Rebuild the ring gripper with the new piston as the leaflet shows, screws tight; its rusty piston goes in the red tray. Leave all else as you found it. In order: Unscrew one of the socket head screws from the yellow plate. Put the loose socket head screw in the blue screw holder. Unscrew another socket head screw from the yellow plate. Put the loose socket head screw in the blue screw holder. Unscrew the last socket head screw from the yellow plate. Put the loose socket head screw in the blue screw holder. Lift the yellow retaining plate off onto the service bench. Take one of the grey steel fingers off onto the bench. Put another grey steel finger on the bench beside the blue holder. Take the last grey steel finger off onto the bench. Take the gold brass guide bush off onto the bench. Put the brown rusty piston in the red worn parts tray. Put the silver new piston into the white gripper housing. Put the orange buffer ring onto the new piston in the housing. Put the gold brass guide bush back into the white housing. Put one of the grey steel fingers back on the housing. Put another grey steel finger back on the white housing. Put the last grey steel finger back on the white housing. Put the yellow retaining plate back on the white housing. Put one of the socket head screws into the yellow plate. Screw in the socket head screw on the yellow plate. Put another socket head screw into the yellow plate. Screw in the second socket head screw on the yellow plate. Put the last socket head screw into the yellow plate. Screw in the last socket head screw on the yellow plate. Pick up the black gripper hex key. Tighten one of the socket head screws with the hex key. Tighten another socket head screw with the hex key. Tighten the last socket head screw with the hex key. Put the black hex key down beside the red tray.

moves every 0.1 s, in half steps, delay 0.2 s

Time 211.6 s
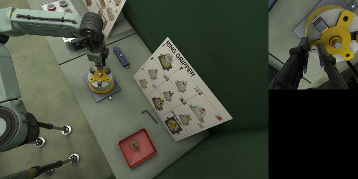C568 R473657341500600500500500400019e384608341

R500500500500386500500e500498500
R500500500500384500500e501502502
R500500500500386500500e499496498
R500500500499384498500e500502500
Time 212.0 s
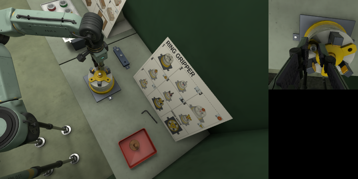C568 R473657341500600500576500435019e384608341

R500500500500384500500e498502501
R500500500500408500500e501514506
R500500500500454500500
hold
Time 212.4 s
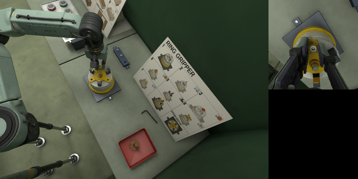C568 R473657341500600500599500513019e384609342

hold
hold
R500500500500502500481
hold
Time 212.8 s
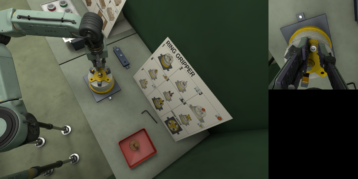C568 R473657341500600500597500524019e384610342

R500500500500500500500
hold
hold
hold
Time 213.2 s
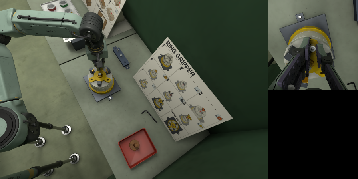C568 R474657341500600500597500524011e384610342

R499500498500526500500
R499500498500572500500
R499500498500604500500e509544520
R497500499500616500500e507530512
